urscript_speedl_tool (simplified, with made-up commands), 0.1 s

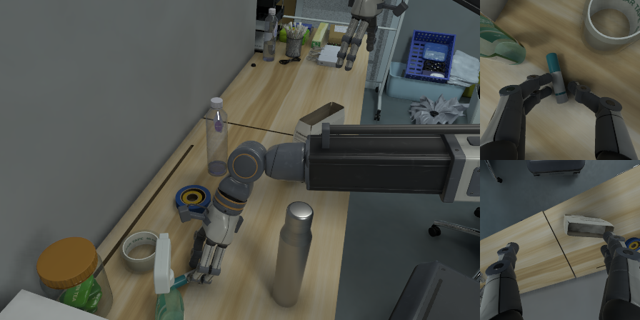R 292 324 867, 0 100 0, -62 0 -78, 126, tips 0 -75 146, 12 74 147, -12 74 147. L -69 607 455, -39 88 -26, -26 17 95, 23, tips 0 21 145, 12 -19 146, -12 -20 146. Camera 628, 2 60 80, 100 -3 0

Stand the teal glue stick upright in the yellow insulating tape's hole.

right: speedl(in_tool([0.000, 0.000, 0.000, 0.00, 0.00, 0.00]), a=5)
right: rq_move(0)
right: set_thumb([0.000, 0.000, 0.000])
right: set_index([0.000, 0.000, 0.000])
right: set_middle([0.000, 0.000, 0.000])
left: speedl(in_tool([0.000, 0.000, 0.000, 0.00, 0.00, 0.00]), a=5)
left: rq_move(235)
left: set_thumb([0.000, -0.028, -0.006])
left: set_index([0.000, 0.029, -0.009])
left: set_middle([0.000, 0.030, -0.006])
